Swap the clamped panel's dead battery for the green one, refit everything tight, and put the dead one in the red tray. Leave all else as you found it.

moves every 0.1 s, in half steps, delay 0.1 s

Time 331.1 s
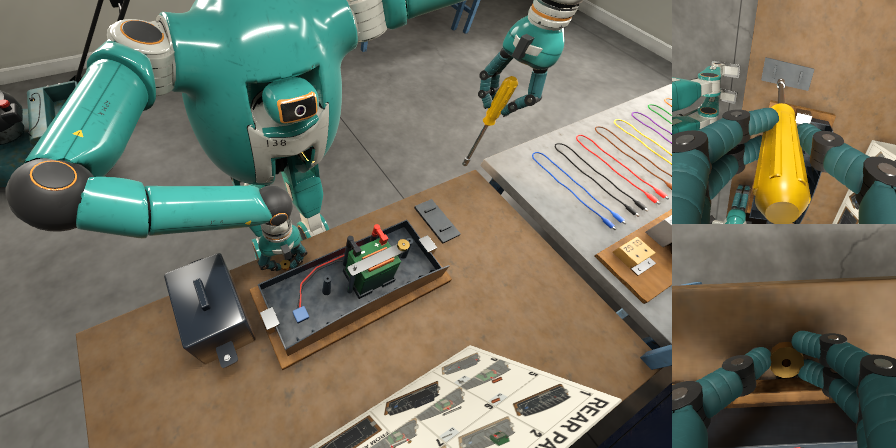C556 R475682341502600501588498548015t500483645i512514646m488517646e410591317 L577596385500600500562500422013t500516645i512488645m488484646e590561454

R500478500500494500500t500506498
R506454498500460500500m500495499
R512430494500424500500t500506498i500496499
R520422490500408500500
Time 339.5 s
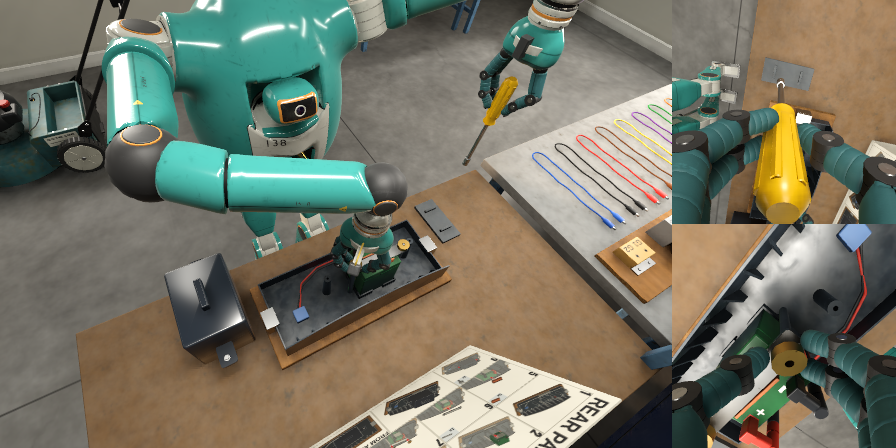C556 R514649325498600501402498519020t500482646i512519647m488518647e441582324 L577596385500600500562500422013t500516645i512488645m488484646e590562454

R500500500500496500500t500515494i500487496m500488496
Rt500522490i500481493m500483493
Rt500524488i500479491m500482492
R500500498500508500500t500520491i500482493m500487495
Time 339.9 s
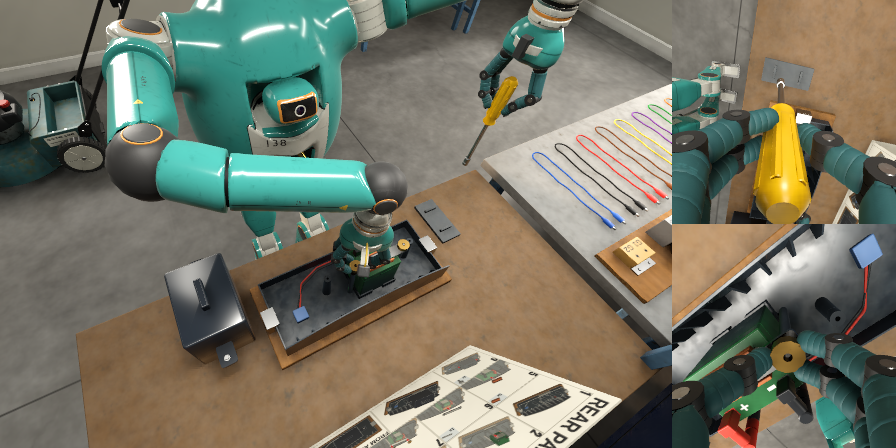C556 R514649325497600500400497508013t500485645i512517647m488513645e441582324 L577596385500600500562500422013t500516645i512488645m488484646e590562454

R500500498500550500500t500513495i500487495m500493498
R498500496498596500500
R496500496500614500500t500511496i500488496m500495498e496488500
R496500496500618500500i500489496
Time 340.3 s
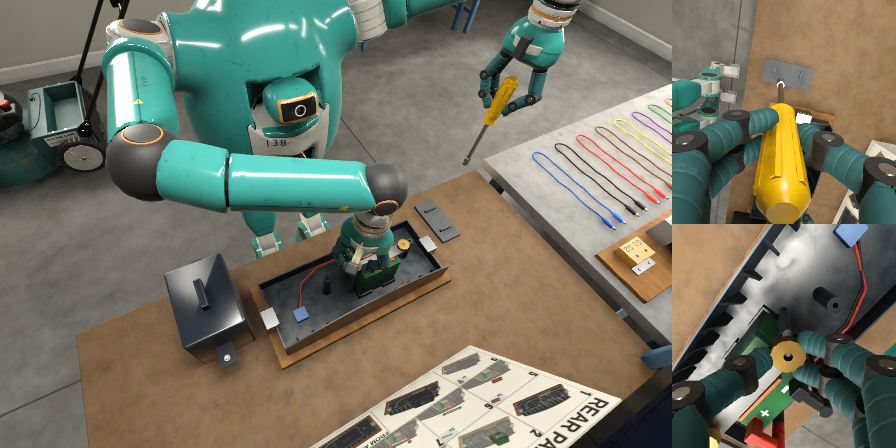C556 R514649325498600501415498553014t500484645i512517646m488513646e441581324 L577596385500600500562500422013t500516645i512488645m488484646e590562454

R494500498500620500500
R494500500500620500500t500513495m500494498e492488498
R494500502500620500500
R492500502500620500500e492484500
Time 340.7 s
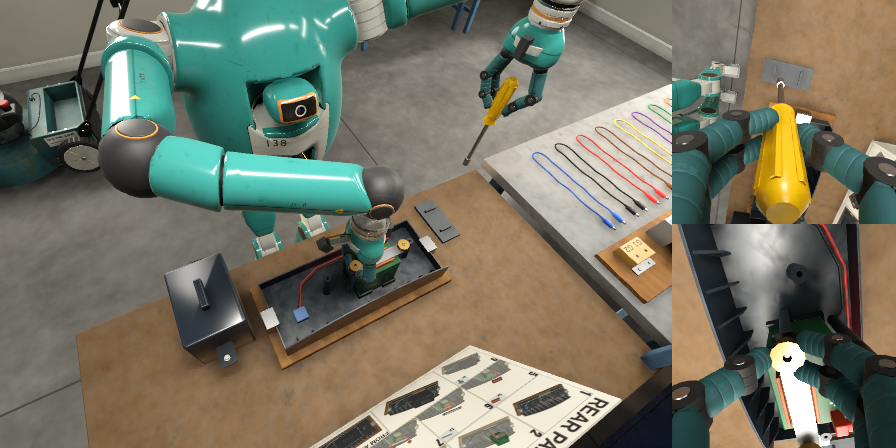C556 R514649324500600502489498599014t500484645i512517646m488514646e440579323 L577596385500600500562500422013t500516645i512488645m488484646e590562454

R492500504500618500500t500512495e492482502
R494500506500618500500i500490497e494482502
R496500506502618500500i500491497
R496500508502620500500t500510496i500492498m500494498e498482502
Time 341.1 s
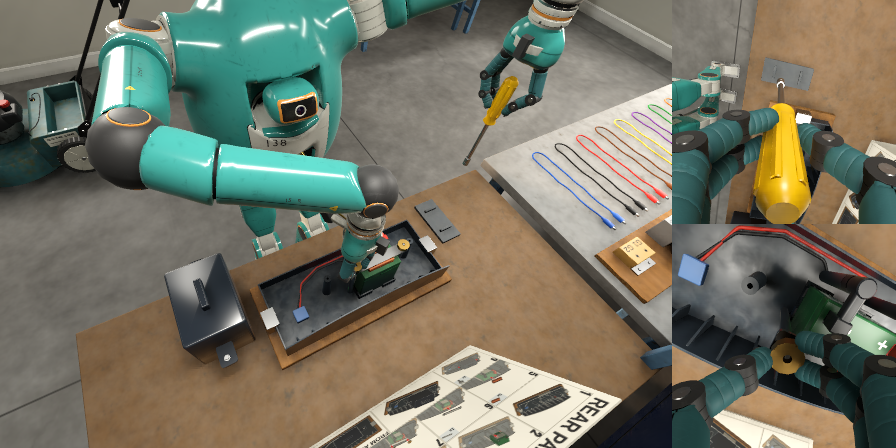C556 R513649324502600501563498578014t500484645i512516646m488514646e439576324 L577596385500600500562500422013t500516645i512488645m488484646e590561454

R496500508500618498500e500476506
R498500510500618498500e502478508 Lt500480490i500510496
R500500510502618500500t500509496i500493497e506480508
R502502508502618500500t500508497m500494498e510480510
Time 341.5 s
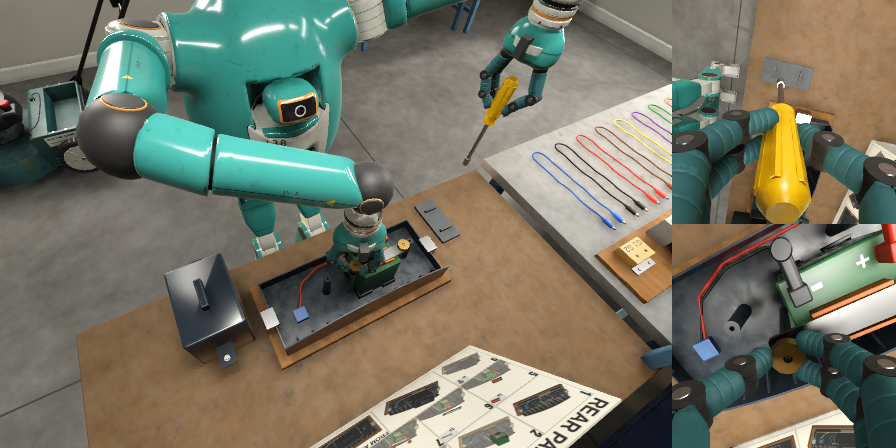C556 R513649325503600499599497488014t500484645i512516647m488515646e439571325 L577596385500600500562500422013t500516645i512488645m488484646e590561454

R502502508502618500500i500494497m500494498e512480510
R502500508500620500500i500493498e512478512
R504502506500620500500t500510496i500492497m500493497e514480512 Lt500479490i500511496m500521491
R504500506500618498500i500491497m500492497
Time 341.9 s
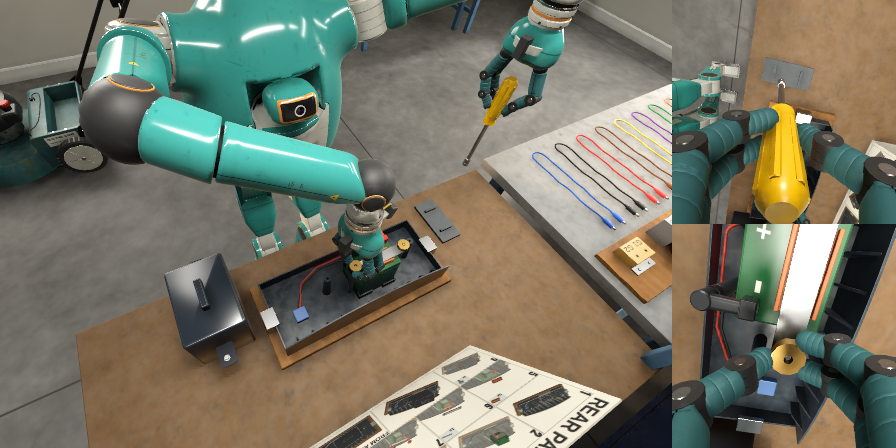C556 R513649326501600497552497415014t500485645i512517646m488516646e442566327 L577596385500600500562500422013t500516645i512488645m488484646e590562454

R504500504500618498500t500510496
R504500502500618500500t500508497i500493498m500493498e518480518
R504500502500620500500t500503499i500498499m500498499
R504500500500604500500t500499500i500501500m500501500
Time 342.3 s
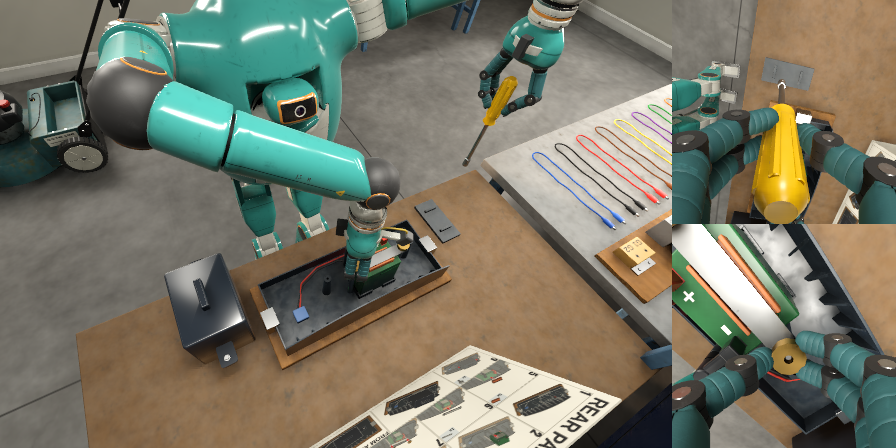C556 R514649326499600497466497406014t500485645i512517647m488516646e445563331 L577596385500600500562500422013t500516645i512488645m488484646e590562454

R502500500500520500500t500498500i500502500m500502500e504496504 Lt500480491i500510496m500520491
R498500502500430500500t500496500i500503500m500503500
R498500502500388500500t500495500i500504500m500504500e484514486
R498500500500380500500t500495500i500504499m500505500
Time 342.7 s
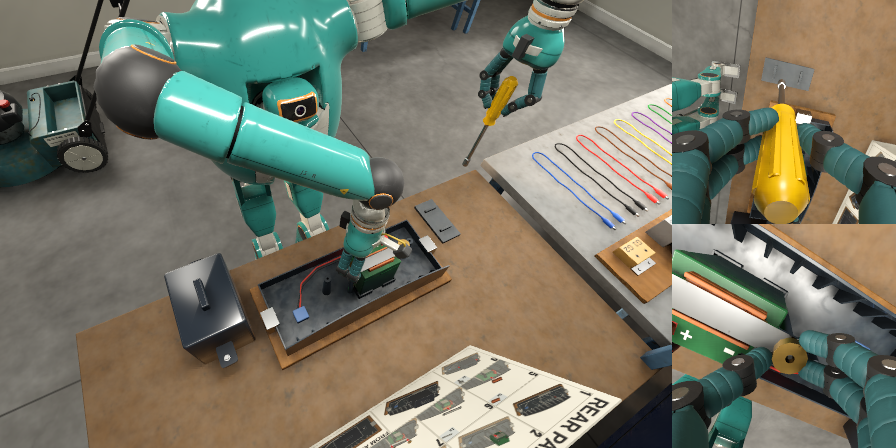C556 R514649326499600497471497404020t500482645i512520647m488519646e444564330 L577596385500600500562500422013t500516645i512488645m488483646e590562454

R498500500500382500500t500496501i500503500m500504500
R496500500500382500500i500501500m500502500e484518486
R496500500500380502500t500498500
R498500498500380500500t500499500e488518490
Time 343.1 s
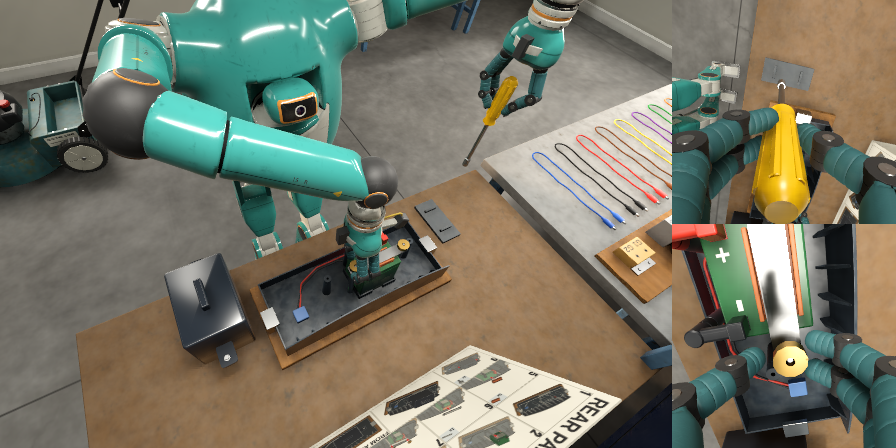C556 R513649326502600497557497418028t500477646i512523647m488523647e441568327 L577596385500600500562500422013t500516645i512488645m488484646e590562454

R498502496502382500500
R498500496500382502500
R498502496500380502500e496520492
R500500496500380500500
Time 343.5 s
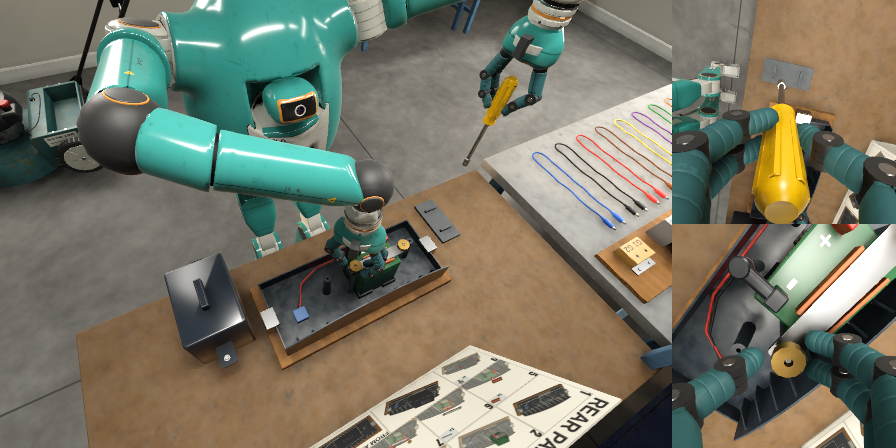C556 R513649326503600499598497482029t500477645i512523647m488523647e439572325 L577596385500600500562500422013t500516645i512488645m488484646e590561454

R502500498500382500500
R502500498500382500500e502516498
R502500498500380500500
R502498498500380500500
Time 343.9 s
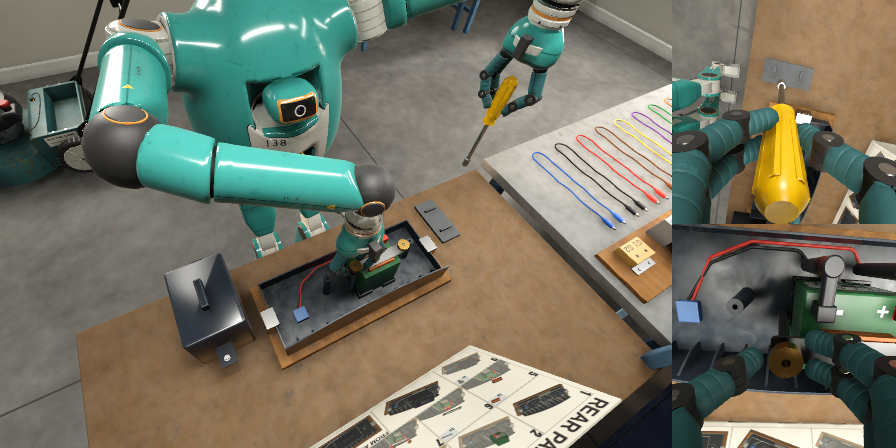C556 R513649325502600502575497566029t500477645i512523647m488523647e438576324 L577596385500600500562500422013t500516645i512488645m488484646e590561454

R502502498500380502500e508514500
R504500500498380500500
R504500502498382500500
R504500500500382502500e508510502
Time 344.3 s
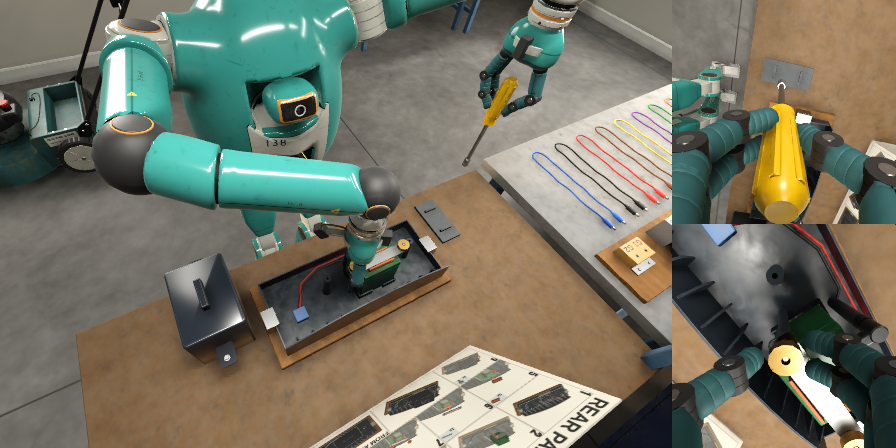C556 R514649325500600502483498599029t500477645i512523647m488523647e440580323 L577596385500600500562500422013t500516645i512488645m488484646e590561454

R502500500500382502500
R504500502500380500500t500504500i500496500m500496500e506506500 Lt500481491
R502502504500380500500t500505500i500495500m500495500
R502500504500390500500t500505500i500495500
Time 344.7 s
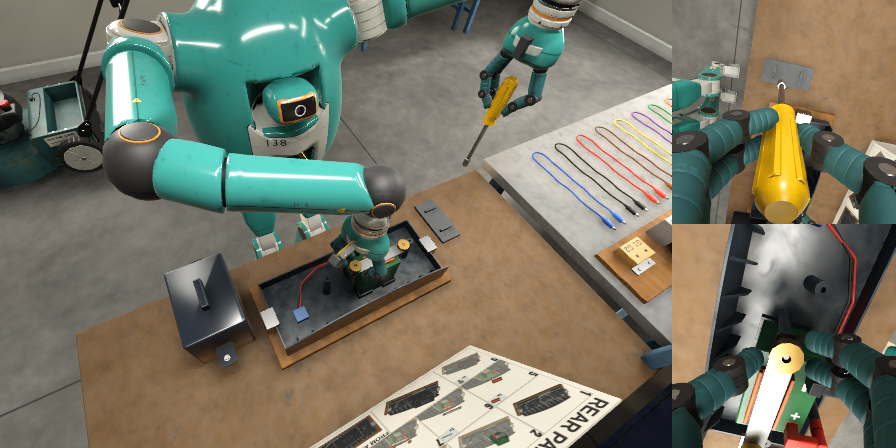C556 R514649325498600501413498548026t500478645i512521647m488521647e441582323 L577596385500600500562500422013t500516645i512488645m488484646e590562454

R500498502500432500500t500505500i500495500m500495500
R500500500500476500500t500504499i500496499m500497499
R500500498500496500500t500514494i500488496m500490496
Rt500518492i500485494m500487495
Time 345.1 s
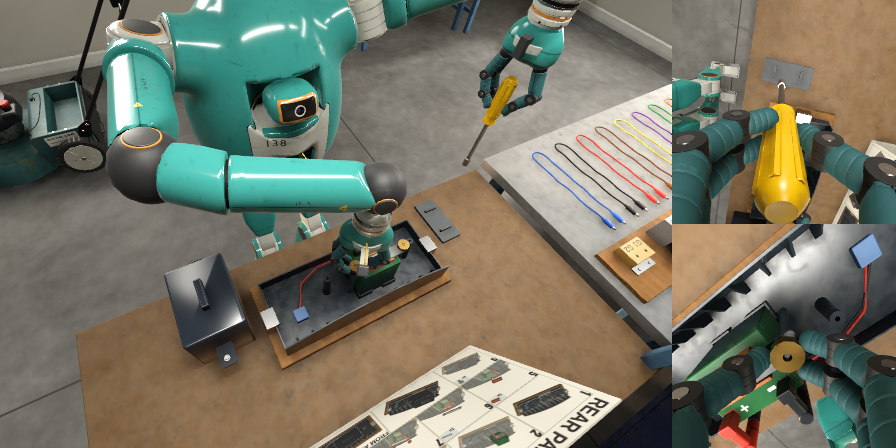C556 R514649325498600500400498508017t500483645i512519647m488516646e441583323 L577596386500600500562500422013t500516645i512488645m488484646e590562454

Rt500516492
R500498498500508500500t500514494i500486495m500490497e500492502
R500498498500550500500t500515493i500484494m500489496e500490502
R498500496500596500500t500517492i500483493m500487495
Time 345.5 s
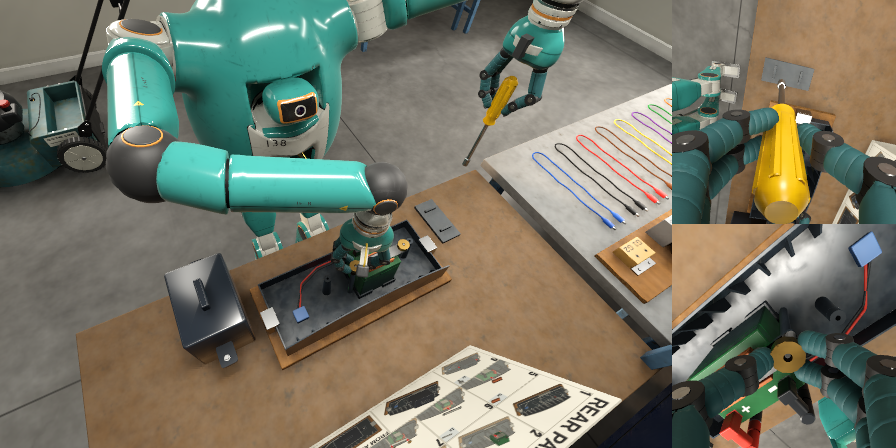C556 R514649325497600501403497524014t500485644i512518646m488515646e441582324 L577596386500600500562500422013t500516645i512488645m488484646e590562454

R498500496500616500500t500516493i500484494m500488496e496490500
R496500496500618500500t500514494i500486495m500491497
R494500498500618500500t500516493i500485494m500490496
R494500500500618500500t500517492i500484494m500488495e492486500
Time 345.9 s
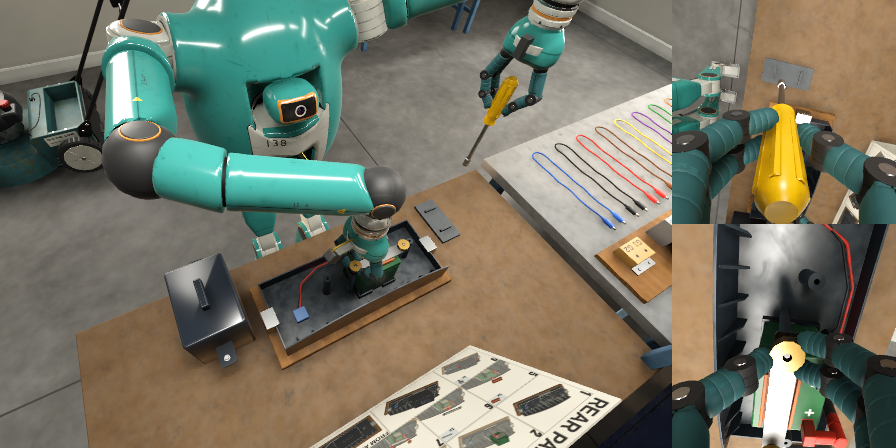C556 R514649325499600502457498590014t500484645i512517646m488514646e440581323 L577596385500600500562500422013t500516645i512488645m488484646e590562454

R494500500500618500500t500518492
R492500502500620500500
R492500504500620500500m500489496e492484500
R492500506500618500500e496478502
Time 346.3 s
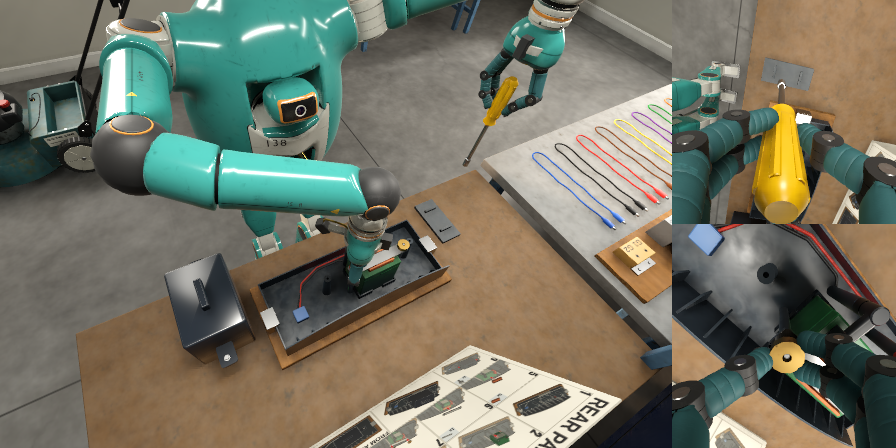C556 R514649324502600502544498590014t500485645i512517646m488514645e439578323 L577596385500600500562500422013t500516645i512488645m488484646e590561454

R494500508502618500500e496480502
R494500508502618500500t500517493i500485495e498482502
R496500510502618500500e502482504
R496500512502620500500e504480506
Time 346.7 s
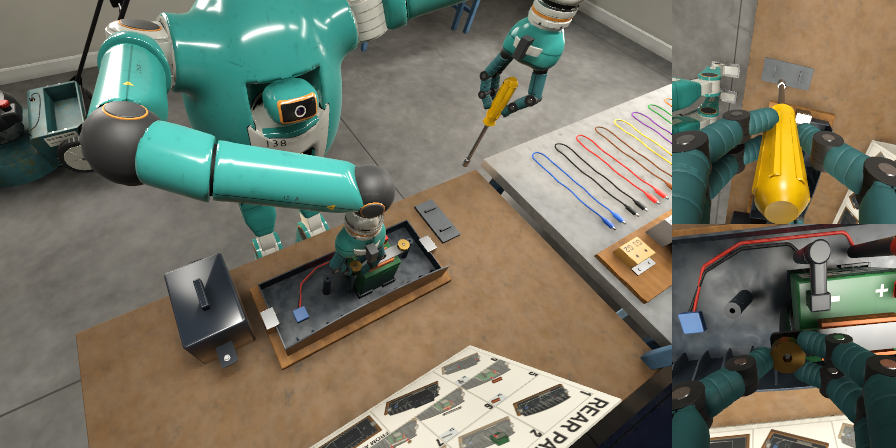C556 R513649324503600500598497522014t500485645i512517646m488514646e438573324 L577596385500600500562500422013t500516645i512488645m488484646e590562454

R498500512502618500500t500516493m500490496e506480508
R500500512500618500500t500514493i500486494e510480510
R502500512500618500500t500513494i500486495m500491496e512480512
R504500510502618500500i500487495e514480512
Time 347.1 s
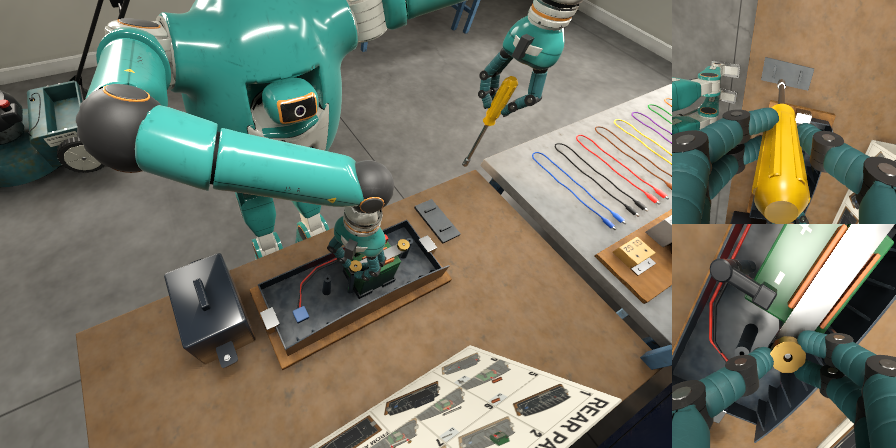C556 R513649325502600497577497437014t500485644i512518646m488515646e440569326 L577596385500600500562500422013t500516645i512488645m488484646e590562454

R506500510502618498500i500486495e516480514
R506500508500618498500t500515494m500490497e516480514
R508500506500620500500t500516493i500484494m500489496e518480516
R508500504500620500500t500512495i500488496m500491497e520482516
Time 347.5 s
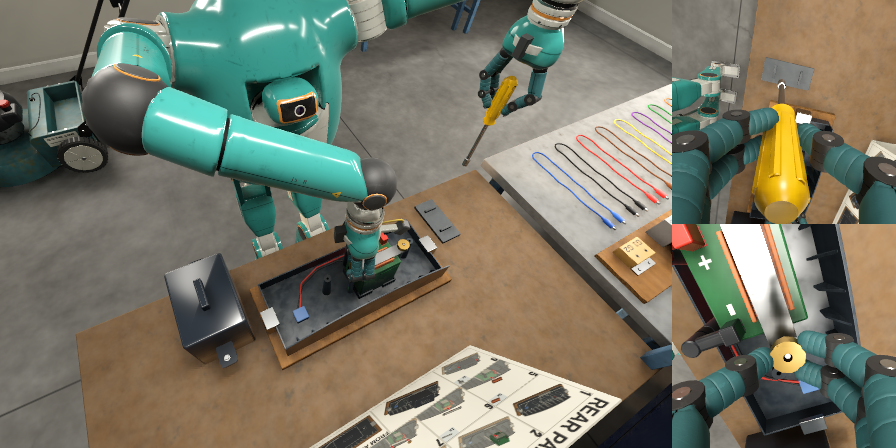C556 R513649326500600497499497400014t500485645i512518646m488514646e443565329 L577596385500600500562500422013t500516645i512488645m488484646e590562454

R508500502500618498500t500504499i500496499m500497499e518482516
R506500500500602498500t500499500i500501500m500501500e514484514
R504500502500520500500t500498500i500502500m500502500
R502500502500430500500t500497500i500503500m500503500
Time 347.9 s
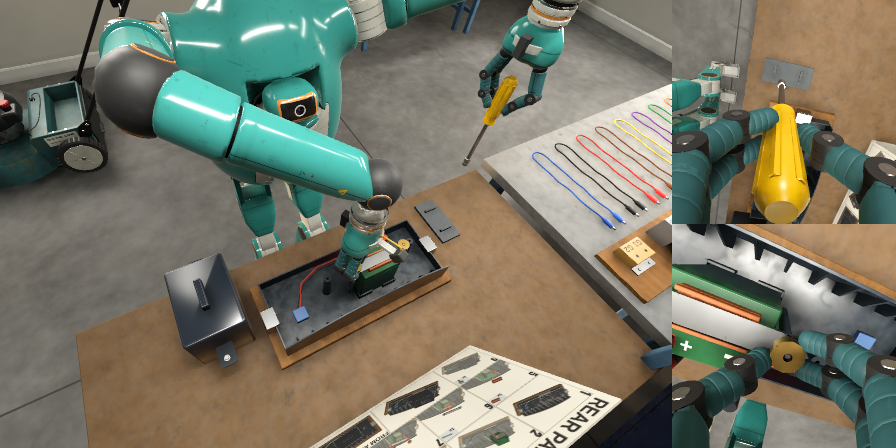C556 R514649326498600497444497417017t500483645i512520647m488516646e446562331 L577596386500600500562500422013t500516645i512488645m488484646e590562454

R500500502500388500500t500496500i500503500m500504500e486518486
R498500502500380500500
R498500502500380500500e484518486
R496502500500382502500m500501499
